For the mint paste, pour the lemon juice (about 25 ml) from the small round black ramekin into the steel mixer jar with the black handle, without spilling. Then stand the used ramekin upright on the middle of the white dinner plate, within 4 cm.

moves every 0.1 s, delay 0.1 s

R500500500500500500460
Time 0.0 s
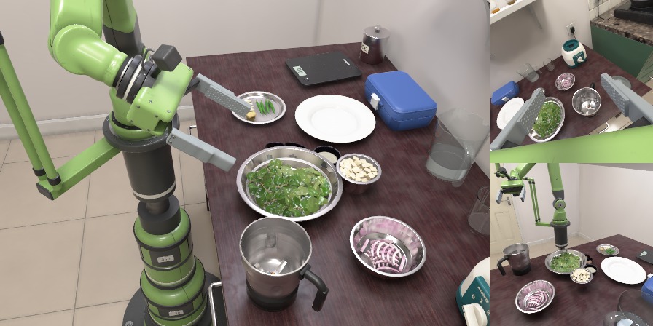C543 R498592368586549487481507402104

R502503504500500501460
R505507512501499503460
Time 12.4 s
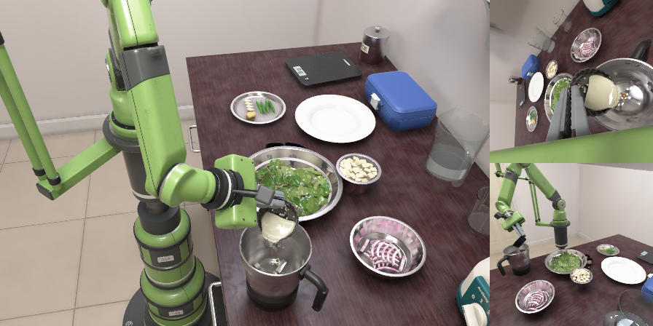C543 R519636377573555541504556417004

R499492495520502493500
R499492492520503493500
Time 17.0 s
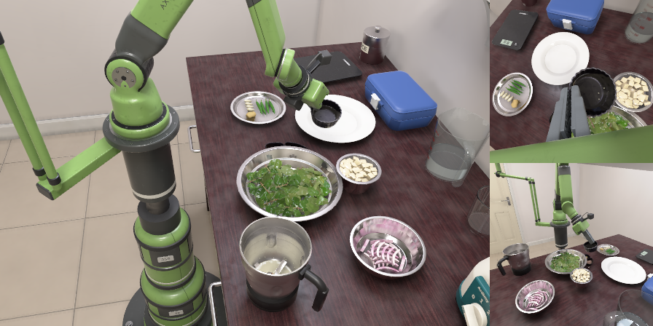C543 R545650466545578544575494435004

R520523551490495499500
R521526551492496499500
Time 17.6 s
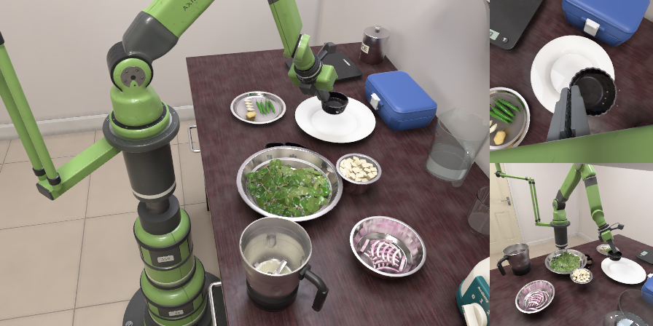C543 R556665496542584533581481444004

R509531521
R505523510
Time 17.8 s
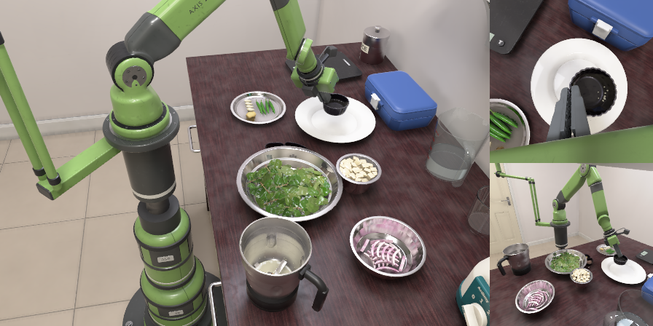C543 R559672503542584533581481445004

R503513503
hold
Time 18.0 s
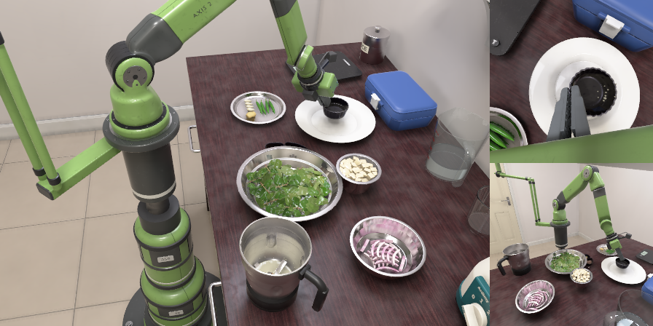C543 R560677505543584533581481444004

hold
hold
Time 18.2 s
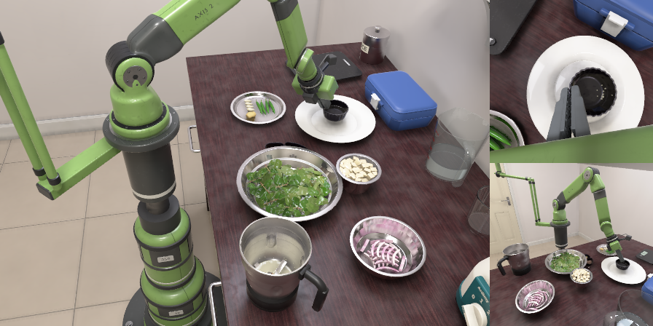C543 R560679505543584533581481444004

hold
R500504499
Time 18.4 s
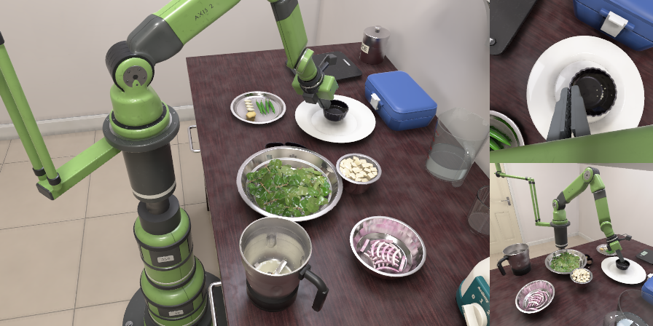C543 R560679505543584533581481444004

R500509499
R500512500
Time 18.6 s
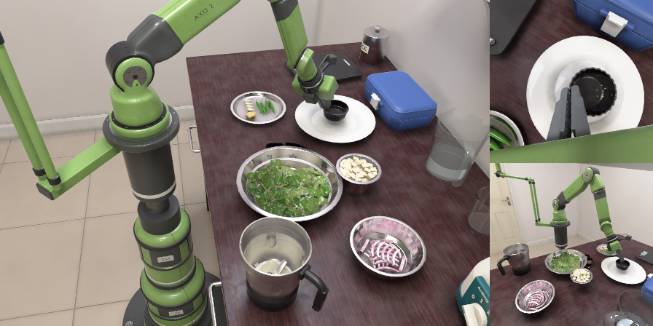C543 R560679505543584533581481444004

R500512500
R500510500
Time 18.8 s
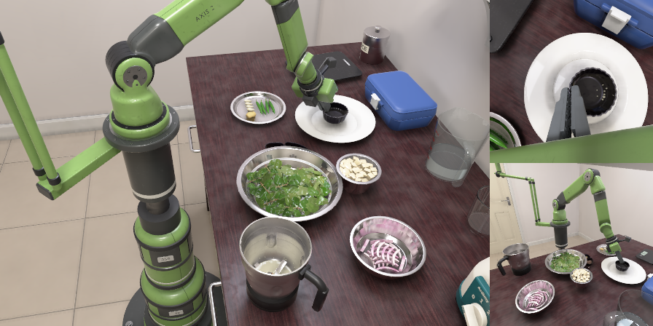C543 R560681505543584534581481444004

R500508500
hold
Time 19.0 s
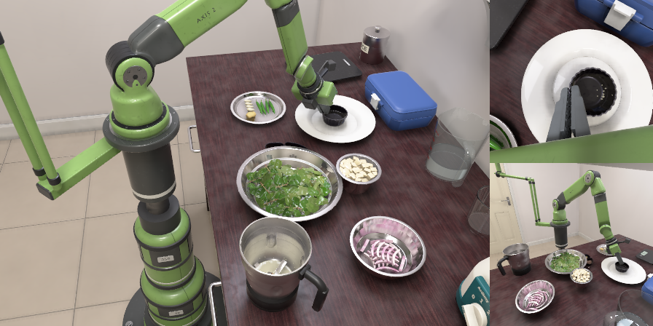C543 R560683505543584534581481444004

hold
R500501500500500500500
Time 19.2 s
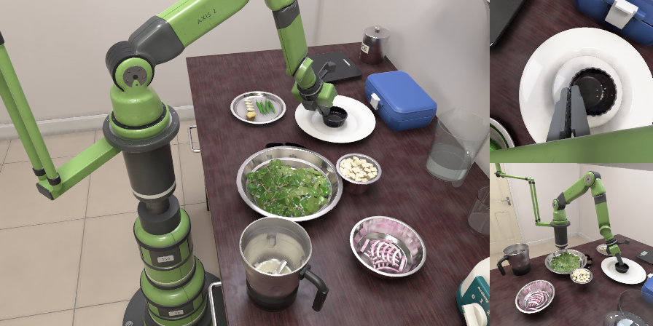C543 R560684505543584533581481444004

hold
hold
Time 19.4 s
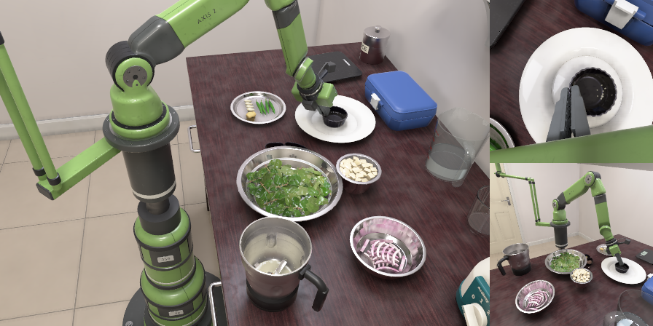C543 R560684505543584533581481444004

hold
R500501500500500500524
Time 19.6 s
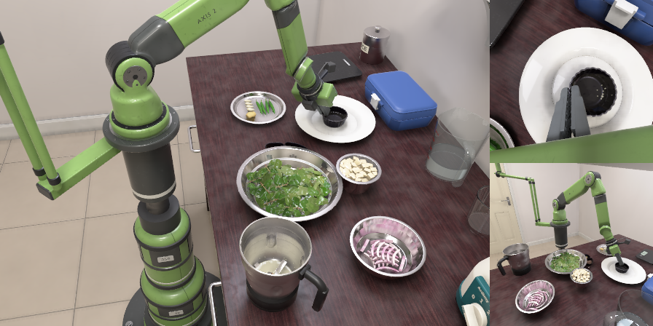C543 R560684505543584533581480444004

hold
hold
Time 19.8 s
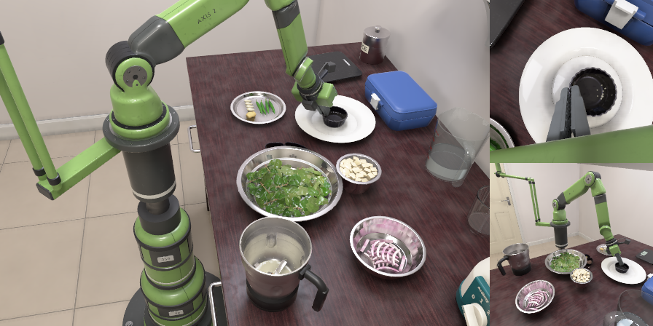C543 R560684505543584533581480444004

hold
hold
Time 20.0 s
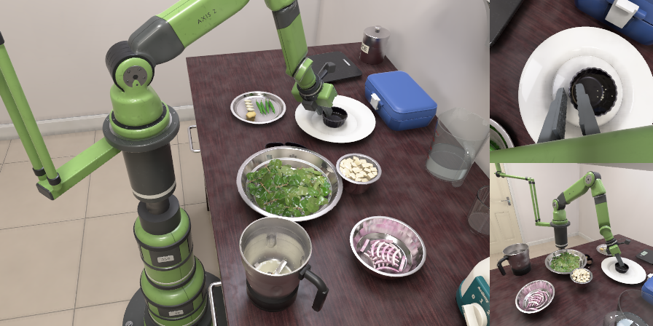C543 R560684505543584533581480444025

hold
R498497499
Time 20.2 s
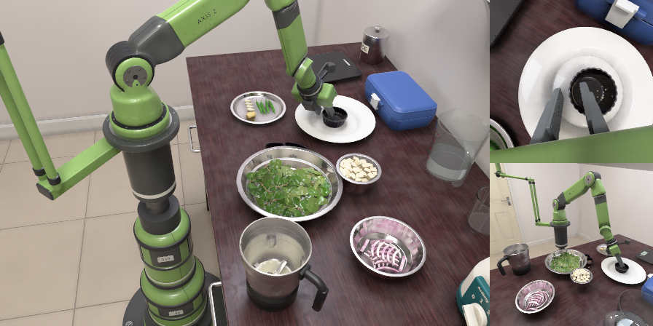C543 R560684505543584533581480444030

R496491499
R493481497
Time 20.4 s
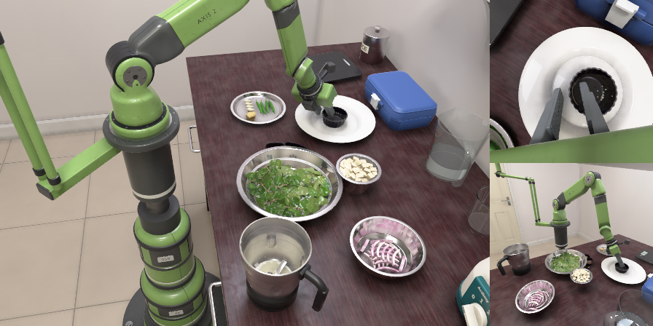C543 R560684505543584533581481444030

R488472496
R482464492
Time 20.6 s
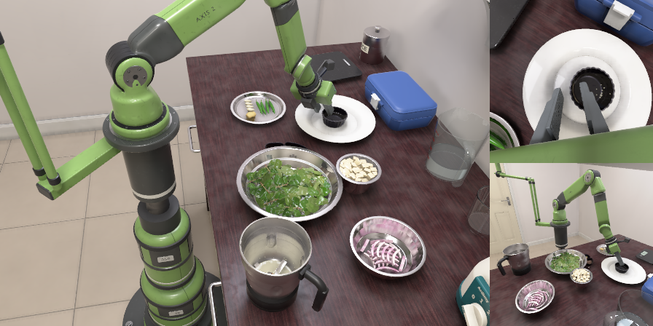C543 R559681505543584533581480444030

R475459490
R471458487
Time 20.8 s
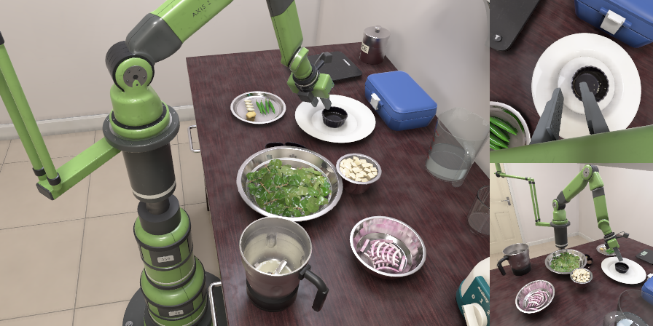C543 R556674503543584533581480444030

R467462486
R470469486
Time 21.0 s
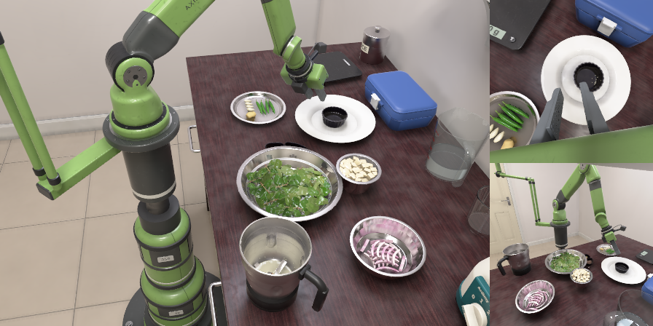C543 R550666501543584533581480444030

R475479489
R485488493
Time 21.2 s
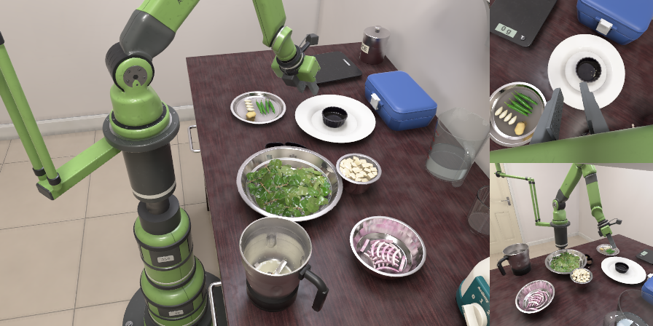C543 R543658497543584533581480444030

R492495496
R498499499
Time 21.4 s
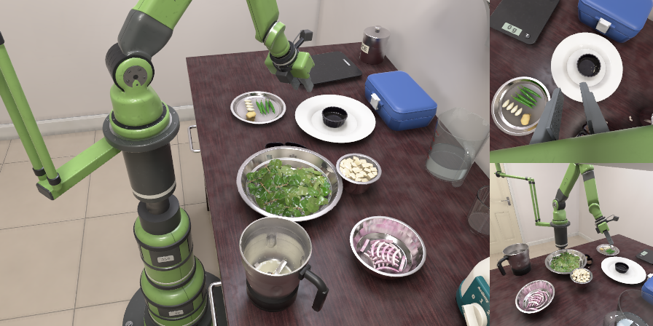C543 R540656496543584533581480444030

hold
hold
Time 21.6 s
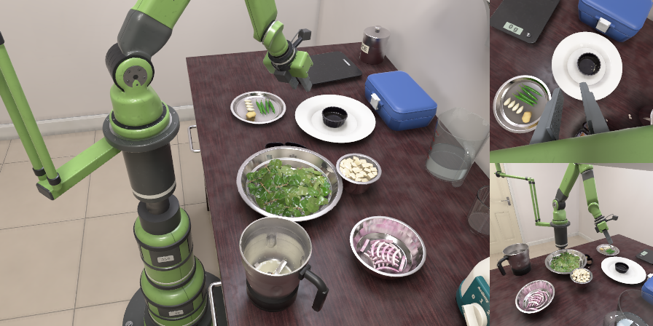C543 R540656496543584533581480444030

hold
hold
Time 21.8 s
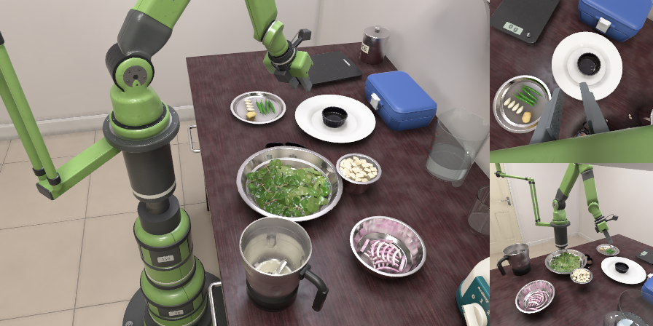C543 R540656496543584533581480444030

hold
hold
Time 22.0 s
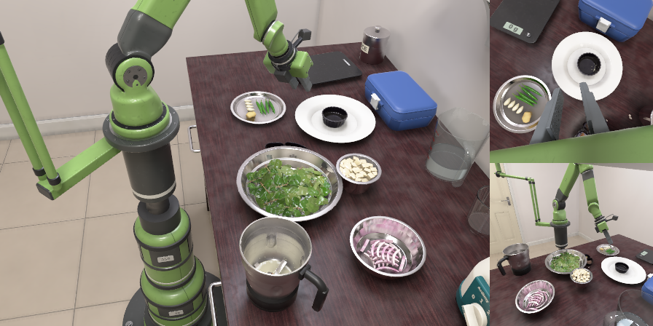C543 R540656496543584533581481444030

hold
hold
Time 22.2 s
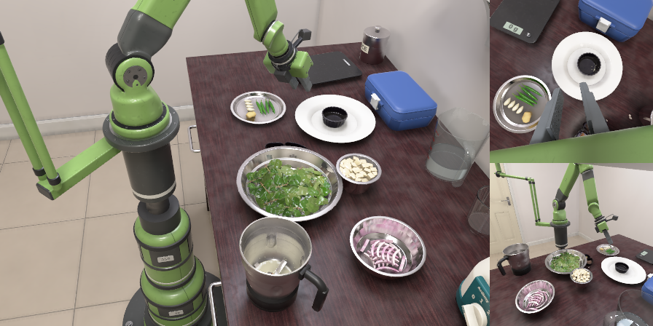C543 R540656496543584533581481444030

hold
hold
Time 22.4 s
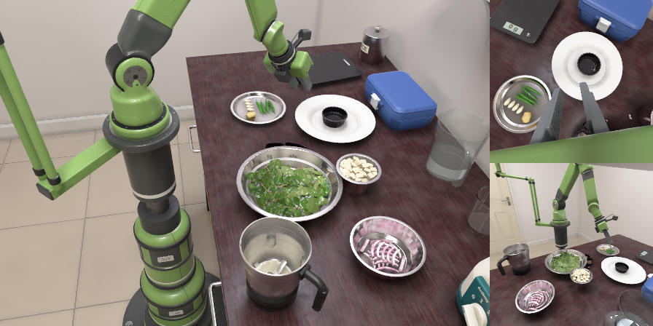C543 R540656496543584533581481444030

hold
hold
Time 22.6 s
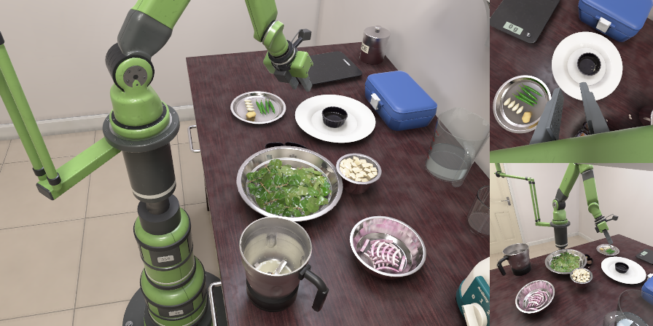C543 R540656496543584533581481444030

hold
hold
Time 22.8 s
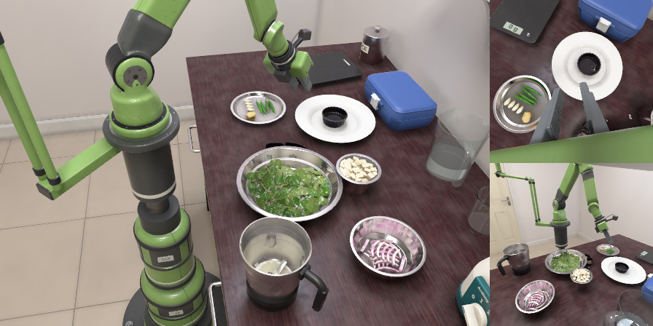C543 R540656496543584533581481444030

done
